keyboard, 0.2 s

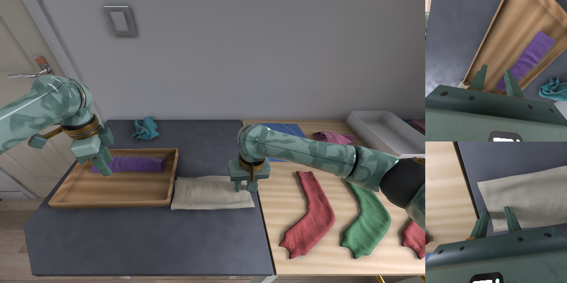R 104 485 315, 0 100 1, -99 0 -10, 36. L -296 371 312, 0 100 0, -34 0 94, 39. Base. Head 0 42. Camera 502, 0 67 74, 100 0 0

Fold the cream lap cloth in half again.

R> f3
